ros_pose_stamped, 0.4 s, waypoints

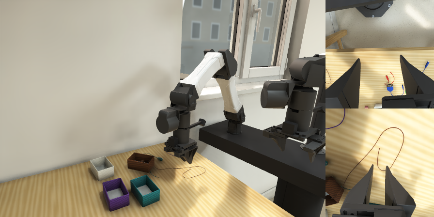R 419 -254 853, 2 2 -100, -10 99 2, 23. L 266 39 961, -2 0 -100, 5 100 0, 75. Camera 912 223 1251, -59 -76 -28, -79 61 1
right_pose: {position: {x: 0.4195, y: -0.2538, z: 0.8525}, orientation: {x: -0.051, y: 0.999, z: 0.010, w: 0.009}}
right_gripper: {position: 0.0232}
left_pose: {position: {x: 0.2663, y: 0.0388, z: 0.9609}, orientation: {x: -0.025, y: -1.000, z: -0.002, w: 0.008}}
left_gripper: {position: 0.0750}

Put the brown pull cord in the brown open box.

right_pose: {position: {x: 0.4197, y: -0.2557, z: 0.8120}, orientation: {x: -0.048, y: 0.999, z: 0.003, w: 0.003}}
left_pose: {position: {x: 0.2662, y: 0.0387, z: 0.9609}, orientation: {x: -0.025, y: -1.000, z: -0.002, w: 0.009}}
